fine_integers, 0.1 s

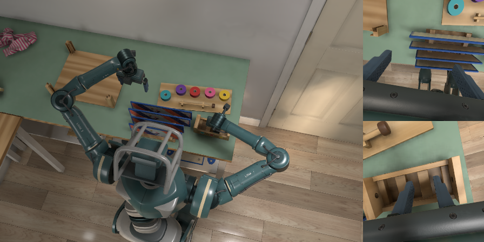R 438 -162 62, 34 2 -94, 6 -100 0, 36. L 412 248 267, 0 0 -100, 0 -100 0, 110. Base. Camera -273 -266 1601, 40 17 -90, 34 -94 -3
43819,-16210,6152,-30810,-964,-5329,3551,41169,24789,26727,31407,5,3,11000,0,0,0

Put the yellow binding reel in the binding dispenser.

45867,-15569,10448,-30951,831,-6023,3551,41168,24800,26735,31406,4,5,11000,-1,6,1
